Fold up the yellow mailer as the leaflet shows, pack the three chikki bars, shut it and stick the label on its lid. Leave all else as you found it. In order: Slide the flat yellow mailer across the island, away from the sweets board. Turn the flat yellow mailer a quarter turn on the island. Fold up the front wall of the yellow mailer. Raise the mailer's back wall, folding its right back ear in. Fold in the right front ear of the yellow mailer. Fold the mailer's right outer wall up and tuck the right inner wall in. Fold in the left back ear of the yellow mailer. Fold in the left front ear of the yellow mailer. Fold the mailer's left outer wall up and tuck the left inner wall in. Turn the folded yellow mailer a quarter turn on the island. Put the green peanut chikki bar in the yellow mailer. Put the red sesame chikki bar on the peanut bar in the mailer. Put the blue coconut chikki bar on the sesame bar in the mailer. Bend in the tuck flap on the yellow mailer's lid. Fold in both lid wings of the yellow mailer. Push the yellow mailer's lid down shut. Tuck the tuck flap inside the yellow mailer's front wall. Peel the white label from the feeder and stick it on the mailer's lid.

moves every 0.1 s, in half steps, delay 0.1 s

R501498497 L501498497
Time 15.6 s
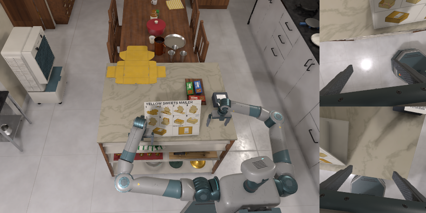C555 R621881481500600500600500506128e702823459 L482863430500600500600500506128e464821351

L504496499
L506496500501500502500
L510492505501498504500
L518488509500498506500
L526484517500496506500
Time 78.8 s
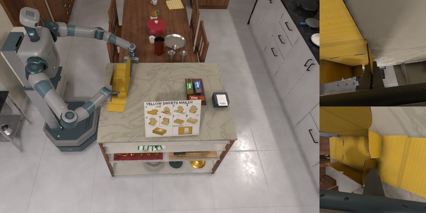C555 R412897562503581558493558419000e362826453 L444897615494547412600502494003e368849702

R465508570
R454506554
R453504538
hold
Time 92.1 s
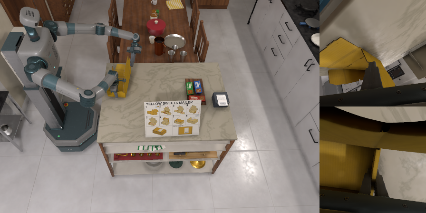C555 R420905563500600500493500400009e389812487 L447887636487555418588468464000e372838704

L506510492507530462500
L505510490507530462500
L505512490506530460500
L505512490506532460500
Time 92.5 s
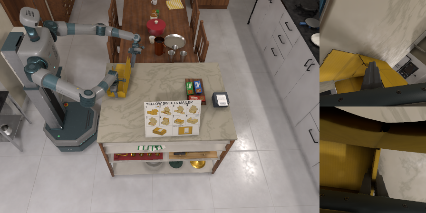C555 R420905563500600500493500400009e389812487 L448889635486562423571452449000e374838701

L507512489507532462500e513488481
L507510489507530462500e514490485
L507510489507530462500
R497500499 L507510489507530462500
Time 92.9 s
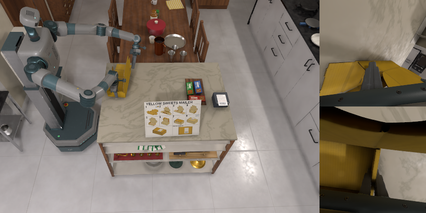C555 R420905563500600500493500400009e389812487 L450891634487567427548440436000e375836700

L507510489506530460500
L509510489506530460500
L507512489506530460500
L507512489507530462500
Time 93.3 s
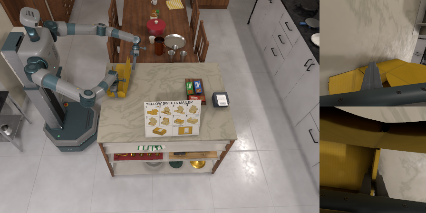C555 R420905563500600500493500400009e389812487 L451893632490572432522435428000e375836699

L502510493508528464500
L477506507506520473500
L448502521
L420498519502502493500e444510576
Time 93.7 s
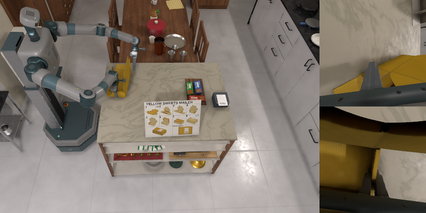C555 R420905563500600500493500400009e389812487 L452895631494576435499435424000e374837701

L409496503501496496500e439508578
L411498476505490488500
L419498450508484479500
L437500427510478472500
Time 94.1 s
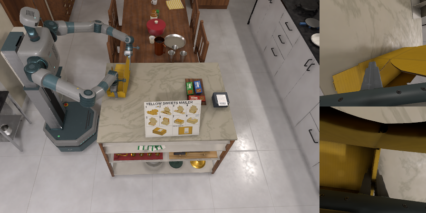C555 R420905563500600500494500400009e389812487 L439896632500578437494438422000e364839715

L458496415509478468500
L484496411509480468500
L507494414506484473500
L527496425505488482500
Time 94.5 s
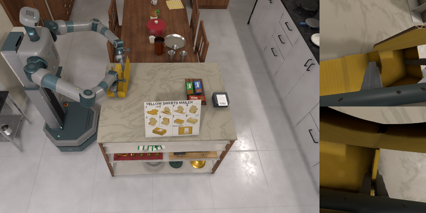C555 R420905563500600500494500400009e389812487 L431896620521580444494444417000e358840720

L537496438
L532496461501498496500
hold
hold
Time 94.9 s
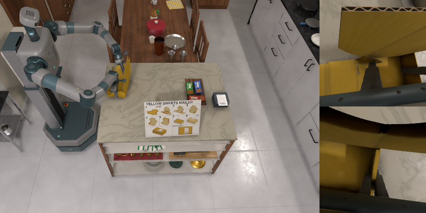C555 R420905563500600500493500400009e389812487 L436896609530579447494446416000e363842713

hold
hold
L509500495
L515500493
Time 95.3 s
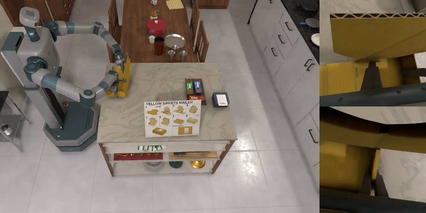C555 R420905563500600500493500400009e389812487 L437895609531579447494446416000e364842712

L497498503
L471498522500500500500e483494526
L452498547497504505500
L448498569494508514500
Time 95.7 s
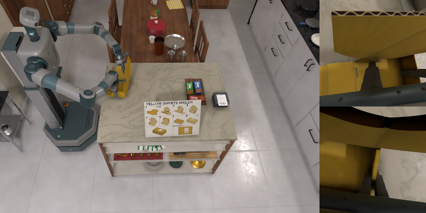C555 R420905563500600500492500400009e389812487 L437895609530579447494446416000e364842712

L467498588491516524500
L481498600489522531500
L473496609487524533500
L451494612489522531500
